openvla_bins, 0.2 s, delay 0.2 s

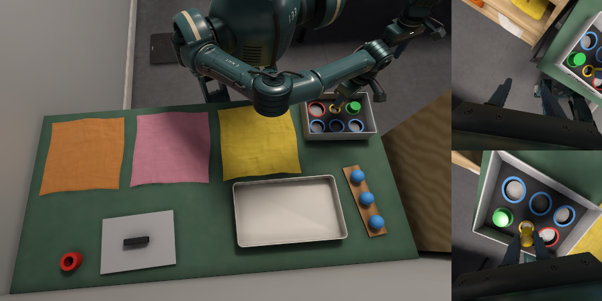R 385 -167 821, 2 35 94, -77 60 -21, 25. L 540 -309 822, 8 49 87, -92 36 -12, 60. Base. Camera 798, -1 -34 -94

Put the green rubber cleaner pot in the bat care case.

128 129 132 128 128 128 50 128 128 128 128 128 128 139 128 128 128
